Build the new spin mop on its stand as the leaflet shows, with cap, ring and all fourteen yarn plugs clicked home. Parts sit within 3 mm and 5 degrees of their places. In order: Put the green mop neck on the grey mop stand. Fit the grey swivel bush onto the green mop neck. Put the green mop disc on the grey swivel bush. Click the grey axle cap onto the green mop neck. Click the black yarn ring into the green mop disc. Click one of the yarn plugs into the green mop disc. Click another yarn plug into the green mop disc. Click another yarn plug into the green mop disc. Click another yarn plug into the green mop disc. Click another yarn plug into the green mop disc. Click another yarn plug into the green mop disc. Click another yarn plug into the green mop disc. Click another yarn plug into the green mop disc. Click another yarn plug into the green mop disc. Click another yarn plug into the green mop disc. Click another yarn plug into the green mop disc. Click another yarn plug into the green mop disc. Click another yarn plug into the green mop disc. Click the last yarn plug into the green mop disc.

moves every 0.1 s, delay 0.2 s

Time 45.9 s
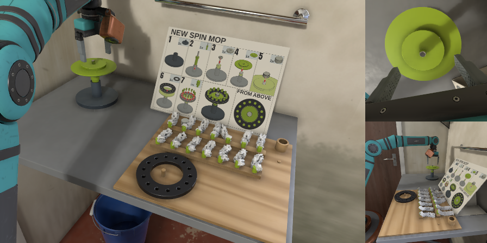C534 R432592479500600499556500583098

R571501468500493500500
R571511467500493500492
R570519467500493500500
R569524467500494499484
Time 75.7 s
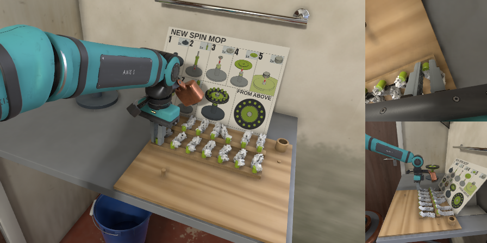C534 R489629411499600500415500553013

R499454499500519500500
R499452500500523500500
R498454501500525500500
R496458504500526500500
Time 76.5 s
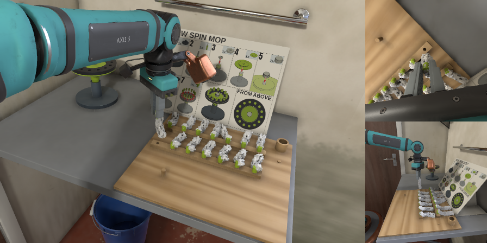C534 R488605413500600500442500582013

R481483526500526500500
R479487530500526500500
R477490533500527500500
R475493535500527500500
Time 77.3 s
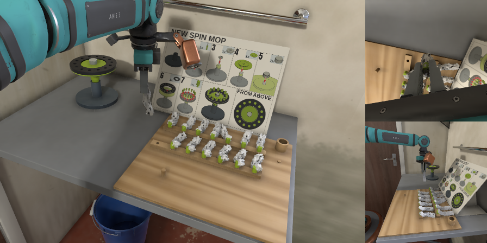C534 R476597431500600500494500600013

R473495538500526501500
R473496538500526501500
R472495540501526500500
R470496540501526500500
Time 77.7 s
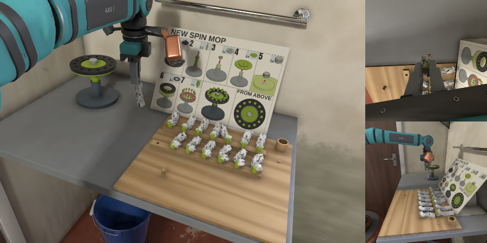C534 R468596442500600499521500598013

R467496540500524500500
R465497539500520500500
R463497537500516500500
R463497533500511501500
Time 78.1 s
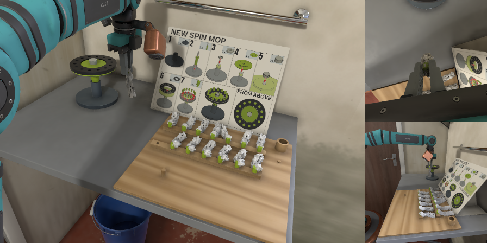C534 R460595455500600500546500589013

R462498530501507501500
R463498527501504501500
R467499524
R472498519
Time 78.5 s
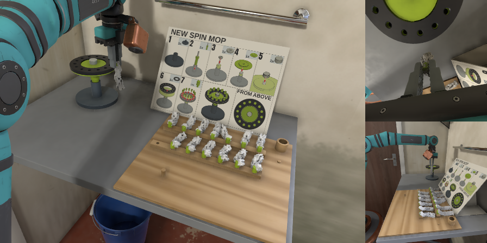C534 R448594465500600500557500582013

R482499512
hold
hold
R499498499
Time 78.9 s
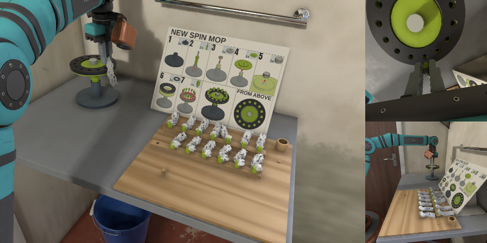C534 R440595471500600500558500582013

hold
hold
hold
hold
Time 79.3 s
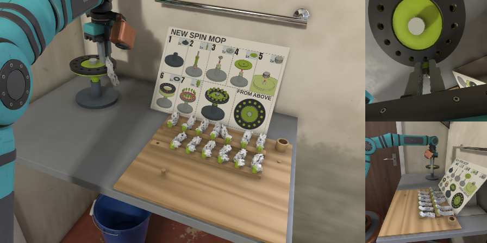C534 R440594472500600500558500582013

hold
R501498498
hold
hold
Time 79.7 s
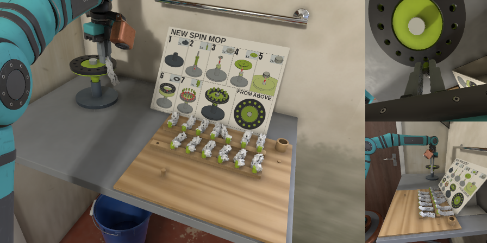C534 R440594472500600500558500582013

R501499499
R501499499
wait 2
R500500500501500501500
R498501500502500502500
R497502501502500504500
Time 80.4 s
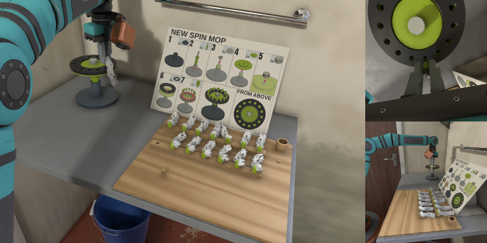C534 R440594472500600500558500582013

R497503501503500504500
R498504501
R499506500
R500508499501500501500
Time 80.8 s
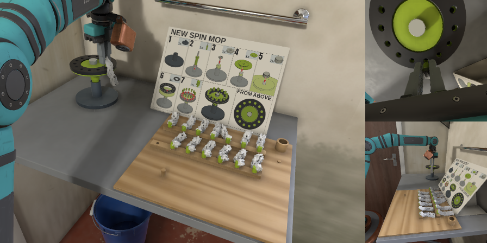C534 R439595472497600502558500582013

R501510499501500501500
R502511498502500503500
R503510497503500504500
R503511497503500504500
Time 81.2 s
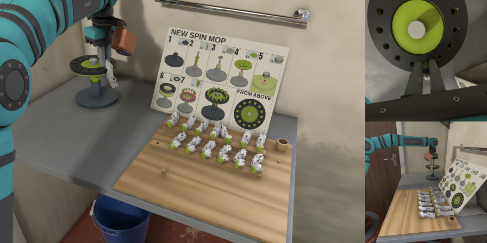C534 R439598472495600503558500582013

R503512497502500504500
R502512498
R502512499
hold
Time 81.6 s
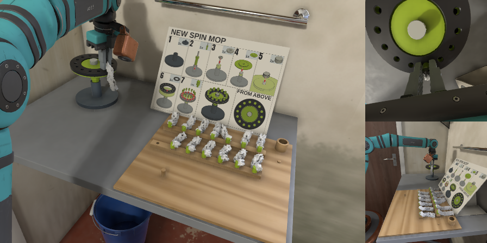C534 R439600472491599507558500582013

hold
hold
R501504501498500497500
R500499502497498496500
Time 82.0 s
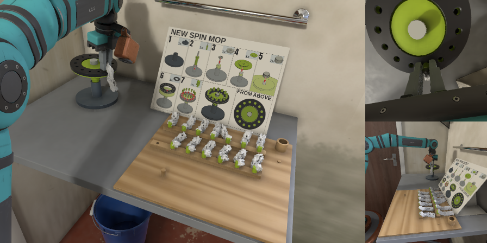C534 R439600472490599507558500582013

R501496504497493495500
R502495507497487495500
R504496509498481496500
R505496510499477497500
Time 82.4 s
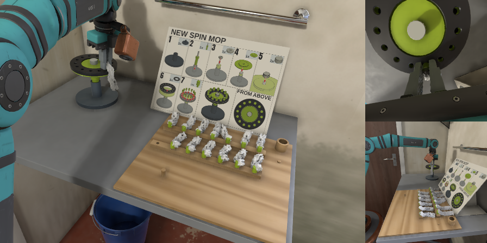C534 R440600473492600504555501584013

R505497511500475499500
R504498511501476500500
R503498509501480500500
R503498507501484500500
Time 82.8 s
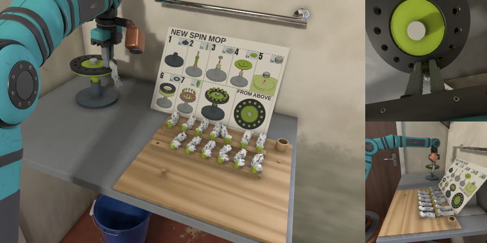C534 R441599476495600501534500594013

hold
R501498502500494500510
R501498500500498501504
hold
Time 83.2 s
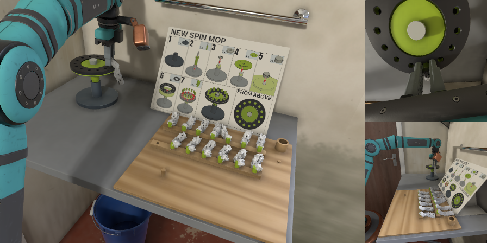C534 R441599478495600501518500598013

hold
R500497499500500500500
R500490499
R502481497500499499500
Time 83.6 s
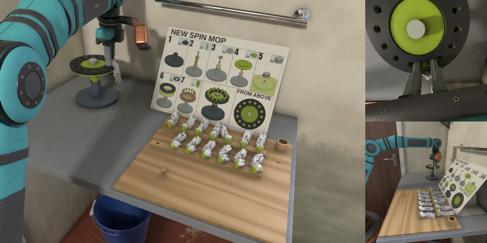C534 R442599479494600501517500599017

R514475490500495498500
R527474480500489497500
R541482468500482496500
R549491458500478496500
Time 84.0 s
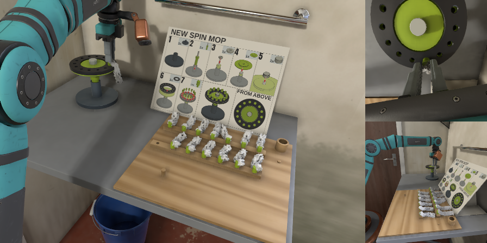C534 R443594478495600500515500599017

R551502449500475497500
R549508443500474497500
R546513439500473498500
R543516437500473499500
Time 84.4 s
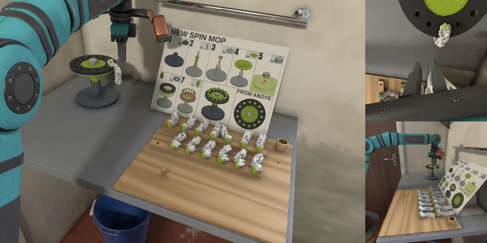C534 R457592466498600500492500600017

R541517436500473499500
R540518435500473500505
R540518435500473499500
R540518435500473500500
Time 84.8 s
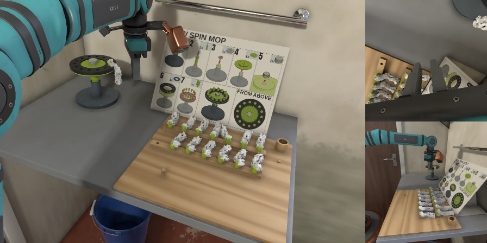C534 R470597447499600500465500594017

R540518435500473499500
R540518435500473500503
R540518435500473499500
R539519436500474500500
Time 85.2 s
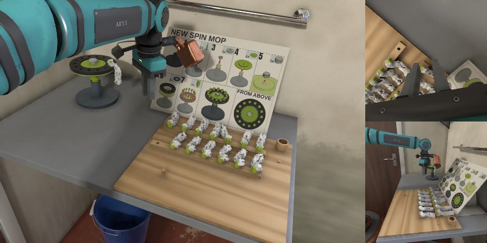C534 R482603428499600500440500580025

R536525442500476499500
R531531450500480500505
R521534465500486499500
R512530479
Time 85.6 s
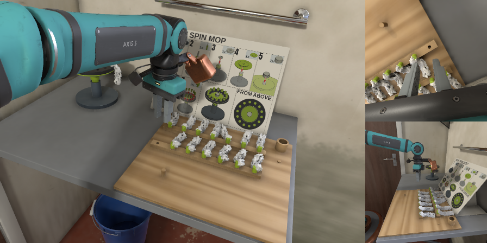C534 R493610409500600500421500561030

R505521490500496499500
hold
hold
hold
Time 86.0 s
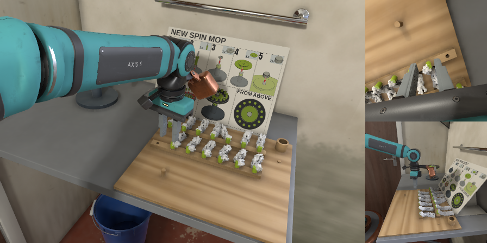C534 R497619402500600500415500553030

R499499499
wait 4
R498499500
hold
hold
hold
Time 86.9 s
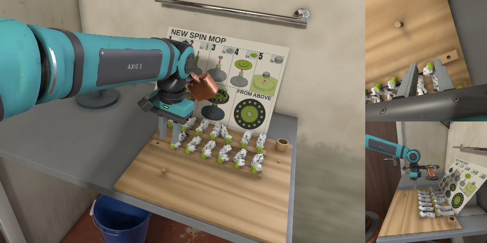C534 R497619402500600500415500553030

hold
R500505499
R499511499
R499521499
R500527500500500500495
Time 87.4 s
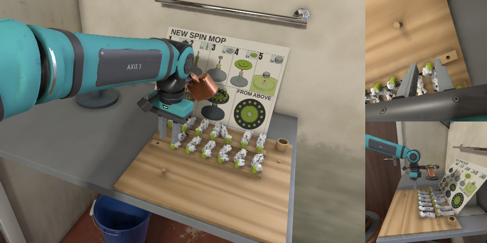C534 R497620402500600500415500553030

R503526505
R506520510500500500492
R508512513
R508505513
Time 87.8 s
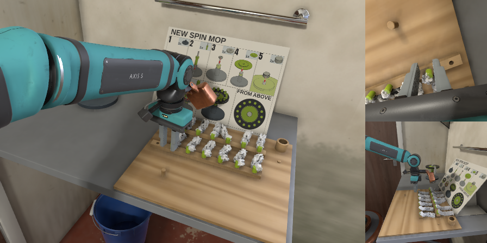C534 R498627403500600500415500553020

R506501509
hold
R501499502
hold
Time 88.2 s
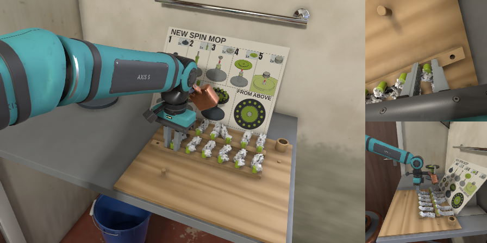C534 R500630407500600500415500553021

R499499500500500500480
hold
hold
hold
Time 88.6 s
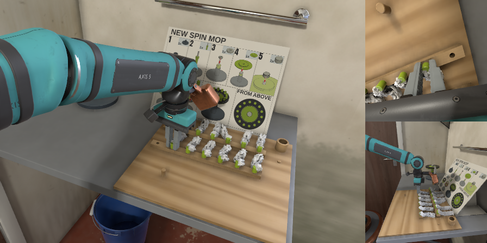C534 R500630407500600500415500553013

R499497499
R499490499
R499480499501501500500
R499467499501506500500
R500456499500513500500
R500450500500519500500
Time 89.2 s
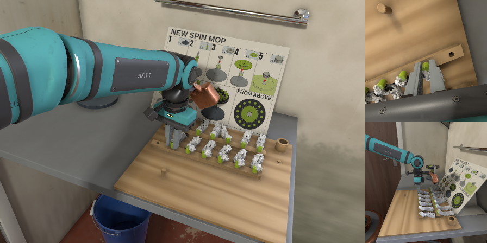C534 R500628407500600500415500553013

R499448501500523500500
R496451504500525500500
R493455507500526500500
R488463512499526500500
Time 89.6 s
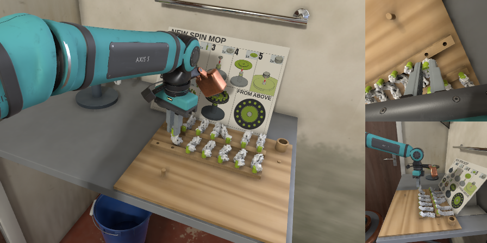C534 R500615407500600500425500566013

R484469517499526500500
R479476523500526500500
R475481528500527500500
R472486532500527500500
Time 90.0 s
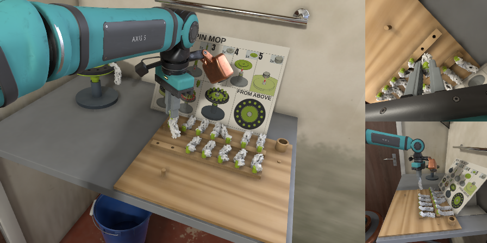C534 R498603410500600500445500584013

R469490535500527500500
R467493537500526500500
R466494538500526500500
R466495539500526501500
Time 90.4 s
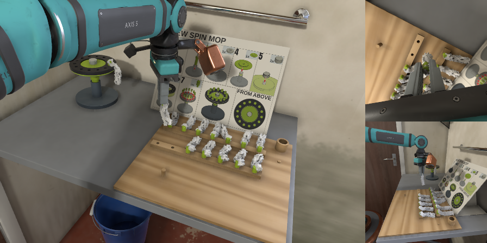C534 R490598419500600500471500596013

R466495539500526501500
R465496540500527501500
R465496540500527500500
R465496540501527500500
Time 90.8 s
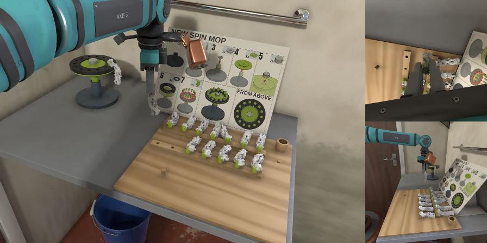C534 R480597431500600499498501600013

R465496540501526500500
R464496540501526500500
R462496541500525500500
R461496541500523501500
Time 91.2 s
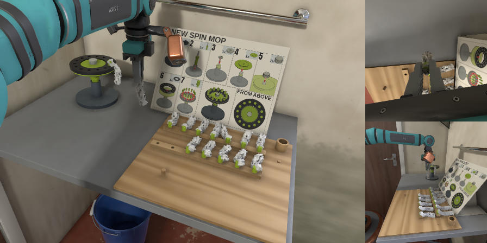C534 R470596444500600500526500597013

R460497539500520501500
R460497536500515501500
R461497533500511500500
R461498530
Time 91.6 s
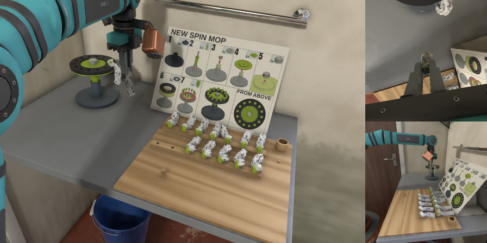C534 R459595457500600500549500587013

R462498528
R466499523
R472498518501501501500
R481499511
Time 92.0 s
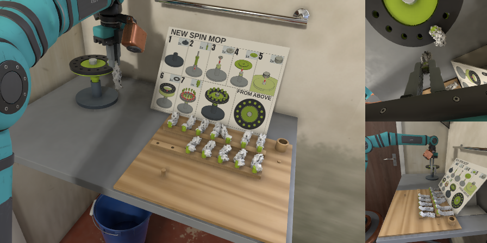C534 R447595466501600499557500582013

hold
hold
hold
hold
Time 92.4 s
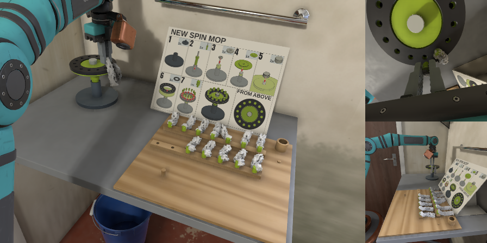C534 R440595471500600500558500582013

hold
hold
R501498499
R502498499
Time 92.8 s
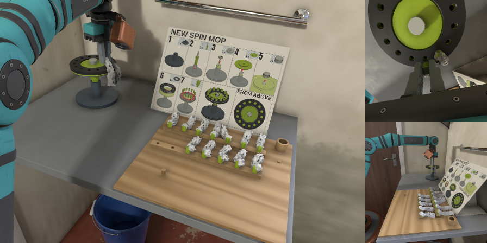C534 R440595472500600500558500582013

hold
hold
hold
hold
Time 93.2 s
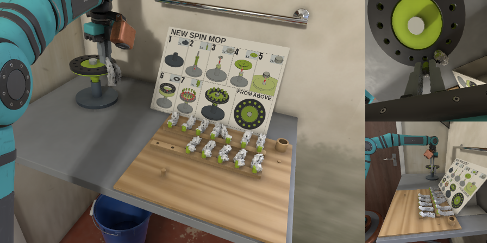C534 R440594472500600500558500582013

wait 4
R499500499501500501500
R498501500502500502500
R497503500502500503500
R497503501503500504500
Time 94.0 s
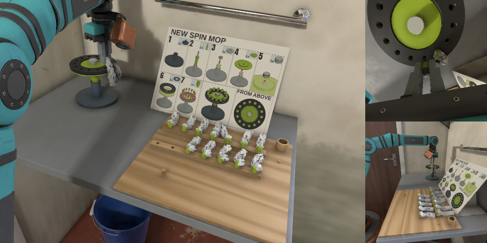C534 R440594472500600500558500582013

R498505500
R499506500
R500508499
R500510499501500501500
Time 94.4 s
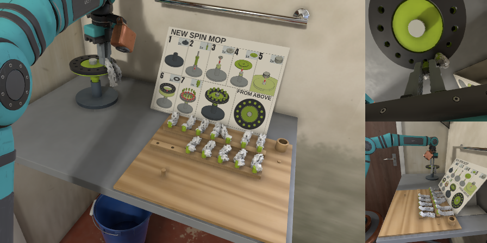C534 R439596472496600502558500582013

R501510498502500502500
R502510497503500504500
R503510497503500504500
R503512498502500504500
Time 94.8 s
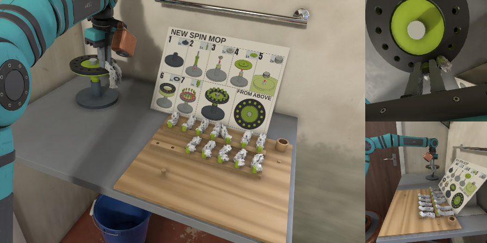C534 R439599472495600503558500582013

R502512499
hold
hold
hold
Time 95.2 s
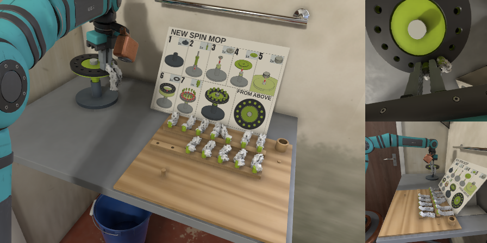C534 R439600472491599507558500582013

hold
hold
hold
R501508499
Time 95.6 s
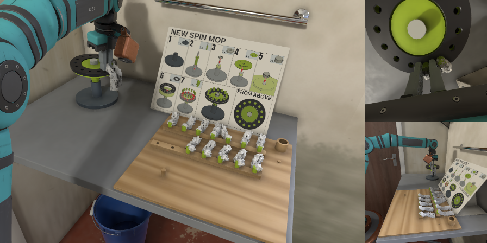C534 R439600472490599507558500582013

R500504500499499498500
R500498502498498496500
R500496505497492495500
R502495508497486495500
R504496509498480497500
R505497510499477498500
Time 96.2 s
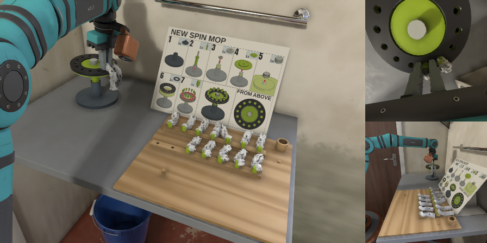C534 R439600472493600505556500583013

R505498511500475499500
R505498511501476500500
R504498510501479500500
R503498507501484500500
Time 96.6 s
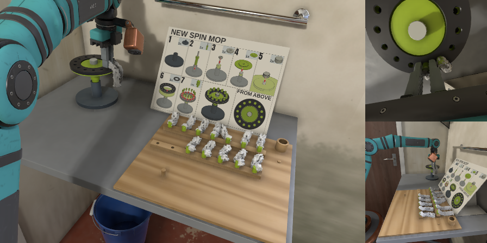C534 R441599475495600501536501593013

R501498504
R500498502500495500510
R500498500500498500504
hold
